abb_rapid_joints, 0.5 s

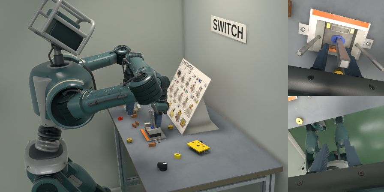R joints 111 41 -89 128 -58 92 -92, 276 -120 1023, -17 -1 -99, 0 -100 1, 33. L joints 96 21 -111 91 105 -75 65, 438 64 849, -16 -1 -99, 0 100 -1, 30. Torso joints 347. Base. Camera 29 -1456 1586, 21 91 -35, 97 -25 -7
T_ROB_R: MoveAbsJ [111.3,41.0,-89.2,128.1,-58.5,92.4,-92.2], vmax, fine, tool0;
T_ROB_R: g_MoveTo 33.4;
T_ROB_L: MoveAbsJ [96.4,20.7,-110.9,90.6,105.3,-74.9,65.1], vmax, fine, tool0;
T_ROB_L: g_MoveTo 30.5;
Set_torso [346.7];
Set_base [0.0,0.0,0.0];

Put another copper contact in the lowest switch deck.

T_ROB_L: MoveAbsJ [99.0,21.1,-110.3,91.4,107.5,-76.4,65.1], vmax, fine, tool0;
T_ROB_L: g_MoveTo 45.5;
Set_base [-0.1,0.0,0.0];
